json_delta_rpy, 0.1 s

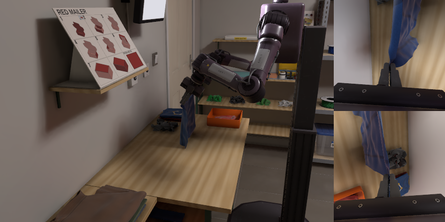R 486 -75 1058, 51 0 -86, 86 -2 51, 2. L 486 187 1058, 52 0 -86, -86 4 -51, 2. Base. Camera 82 1639 1512, 31 -90 -32, -95 -31 -2

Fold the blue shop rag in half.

{"right": {"position": {"x": 8.6, "y": 2.7, "z": 8.9}, "rotation": {"roll": -0.5, "pitch": -0.6, "yaw": 0.9}, "grip": 0.01}, "left": {"position": {"x": 7.6, "y": 1.8, "z": 9.7}, "rotation": {"roll": 0.0, "pitch": -1.2, "yaw": 0.1}, "grip": 0.01}}
